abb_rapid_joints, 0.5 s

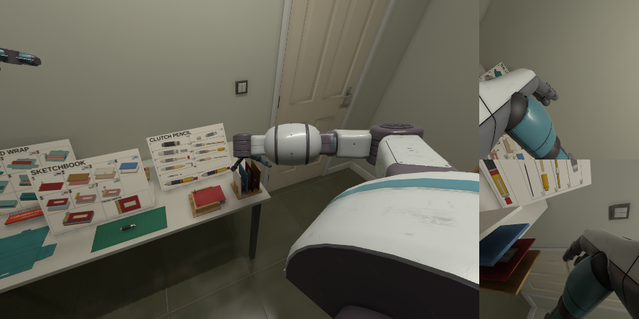R joints 47 75 -57 113 18 -93 44, 546 -612 219, -25 -68 -69, 94 -35 0, 85, tips 21 -14 152, 22 129 153, 8 54 93. L joints 63 13 -18 118 26 -89 98, 717 18 692, 47 -83 -30, -86 -51 4, 119, tips 21 14 152, 30 -130 154, 6 -130 154. Torso joints 568. Base. Head -42 38. Camera 92 -58 760, 58 -53 -62, -67 -74 0
T_ROB_R: MoveAbsJ [47.1,74.7,-57.1,113.2,17.7,-93.3,43.8], vmax, fine, tool0;
T_ROB_R: g_MoveTo 85.2;
T_ROB_R: Set_thumb [21.4,-13.8,151.8];
T_ROB_R: Set_index [22.0,129.4,152.5];
T_ROB_R: Set_middle [8.5,54.2,93.0];
T_ROB_L: MoveAbsJ [62.7,13.4,-18.1,118.2,26.0,-89.0,98.4], vmax, fine, tool0;
T_ROB_L: g_MoveTo 119.0;
T_ROB_L: Set_thumb [21.4,13.5,151.9];
T_ROB_L: Set_index [29.9,-129.6,153.6];
T_ROB_L: Set_middle [5.8,-130.1,154.5];
Set_torso [567.8];
Set_base [0.0,0.0,0.0];
Set_head [-42.1,38.4];

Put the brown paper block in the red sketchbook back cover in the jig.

T_ROB_R: MoveAbsJ [47.9,71.5,-59.9,109.8,15.6,-92.0,44.7], vmax, fine, tool0;
T_ROB_R: Set_thumb [21.2,-13.5,151.9];
T_ROB_R: Set_index [22.3,129.5,152.5];
T_ROB_R: Set_middle [8.5,54.2,92.9];
